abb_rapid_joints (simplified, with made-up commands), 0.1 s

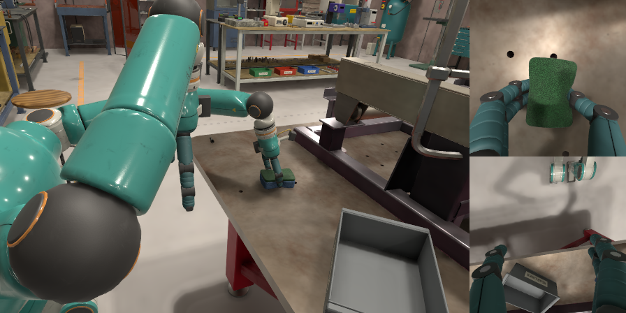R joints 161 77 -74 103 129 -115 -20, 424 -191 994, 0 0 -100, 0 100 0, 126, tips 0 -75 146, 12 74 147, -12 74 147. L joints 132 45 -76 60 -95 84 -51, 738 102 780, 30 -2 -95, -10 -99 -1, 43, tips 0 32 146, 12 -29 147, -12 -28 147. Torso joints 206. Camera 371 -652 1268, 26 85 -46, 96 -27 5
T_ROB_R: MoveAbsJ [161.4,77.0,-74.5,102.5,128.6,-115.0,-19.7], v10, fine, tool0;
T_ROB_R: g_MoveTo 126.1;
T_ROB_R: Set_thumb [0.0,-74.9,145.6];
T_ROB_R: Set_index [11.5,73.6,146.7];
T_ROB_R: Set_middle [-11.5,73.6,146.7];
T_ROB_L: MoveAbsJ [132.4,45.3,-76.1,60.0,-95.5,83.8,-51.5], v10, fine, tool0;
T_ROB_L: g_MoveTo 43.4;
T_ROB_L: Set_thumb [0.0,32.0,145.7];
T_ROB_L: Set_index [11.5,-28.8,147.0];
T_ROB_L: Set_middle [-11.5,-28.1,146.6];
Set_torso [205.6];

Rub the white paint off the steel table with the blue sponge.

T_ROB_R: MoveAbsJ [161.4,77.0,-74.5,102.5,128.5,-115.0,-19.7], v10, fine, tool0;
T_ROB_L: MoveAbsJ [131.9,49.3,-75.7,70.1,-95.2,84.9,-45.5], v500, fine, tool0;
T_ROB_L: g_MoveTo 28.4;
T_ROB_L: Set_thumb [0.0,26.7,144.8];
T_ROB_L: Set_index [11.5,-23.8,146.2];
T_ROB_L: Set_middle [-11.5,-25.2,146.7];
